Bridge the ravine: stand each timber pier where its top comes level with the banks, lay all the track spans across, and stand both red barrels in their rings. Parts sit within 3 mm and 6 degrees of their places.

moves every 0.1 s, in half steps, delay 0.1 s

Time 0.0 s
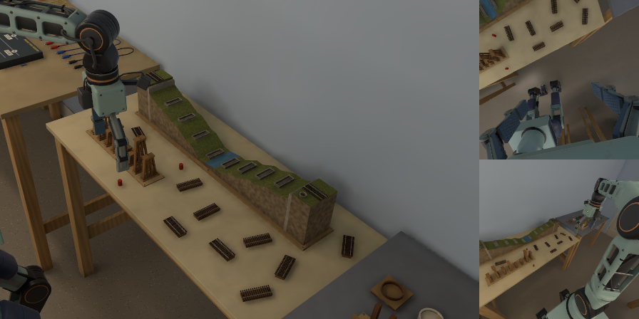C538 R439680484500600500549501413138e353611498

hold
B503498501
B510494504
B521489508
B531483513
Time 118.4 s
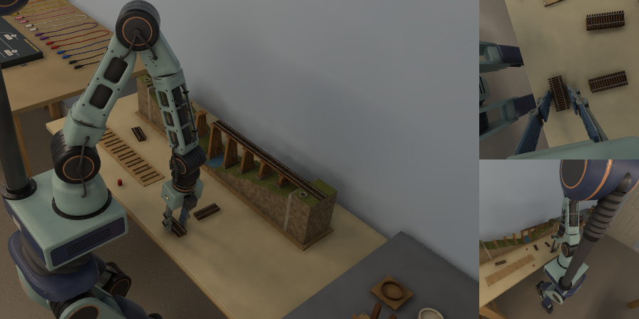C538 R469772524485597519579500561035e453621520

hold
hold
hold
hold
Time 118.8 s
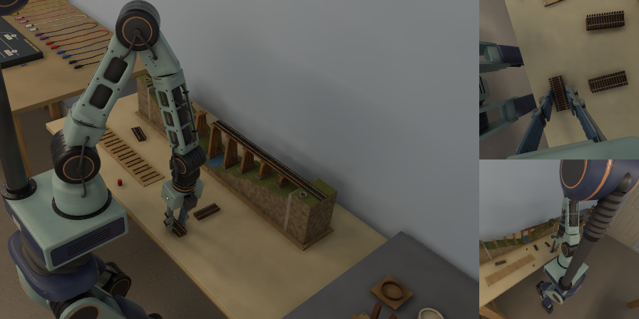C538 R469772524485597519579500561030e453621520

R500476500
R501450503
R502430523
R511424547
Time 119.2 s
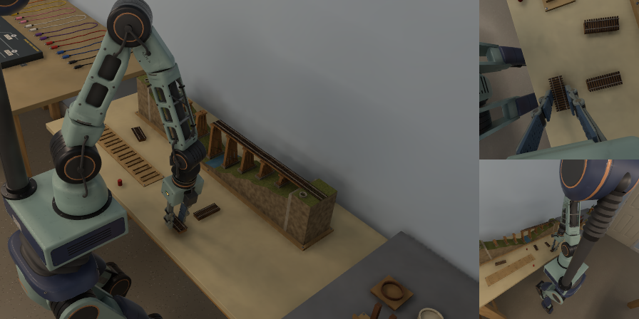C538 R469767525486597519579500561030e447618519

R517426572
R521436588
R521446595500498500500
R521454600
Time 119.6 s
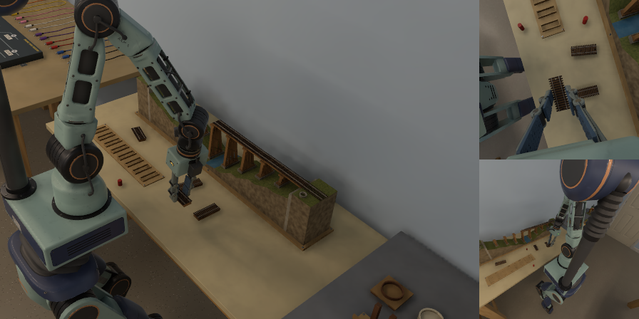C538 R473751538486597518579500561030e432613517

R520460597502498501500
R521462595
R522462598
R521464600503498499500
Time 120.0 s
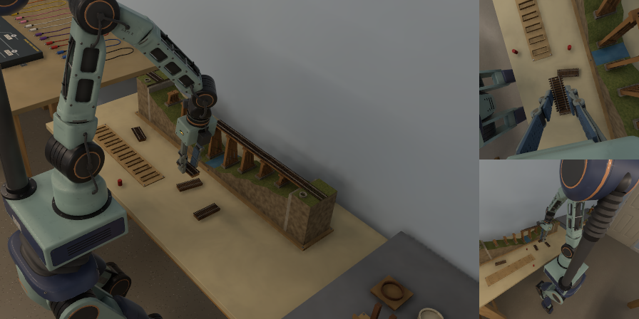C538 R477742559485597518578501562030e430613521

R521464595
R522462598
R522462598
R522466598501498498500
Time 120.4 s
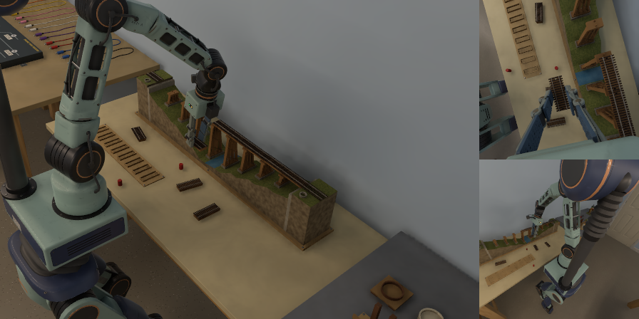C538 R482734580485597518578501563030e433615528

R522468598e515522552
R522472598
R521482595
R520498585
